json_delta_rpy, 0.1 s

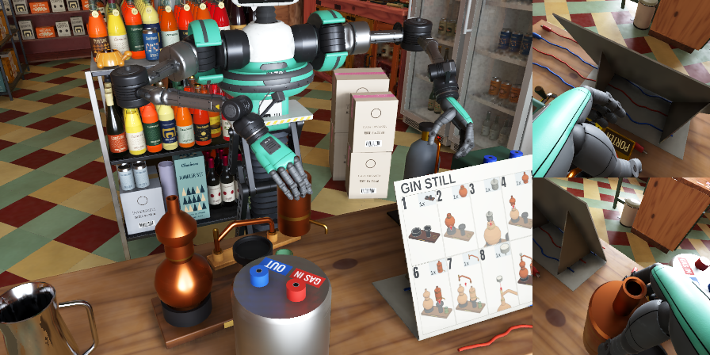R 523 -98 298, -11 33 -94, 95 30 0, 79, tips 15 2 126, 21 99 126, 4 94 126, -13 93 121, -28 95 107. L 505 338 316, 27 -62 -74, -70 -65 29, 60, tips 15 -9 124, 21 -84 126, 4 -84 126, -12 -84 122, -28 -86 109. Base. Camera 1425 -421 811, -85 24 -46, 29 96 -3

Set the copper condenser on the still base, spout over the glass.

{"right": {"position": {"x": 2.2, "y": -12.0, "z": 3.1}, "rotation": {"roll": 0.0, "pitch": 0.0, "yaw": 3.6}, "grip": 0.67}, "left": {"grip": 0.63}}
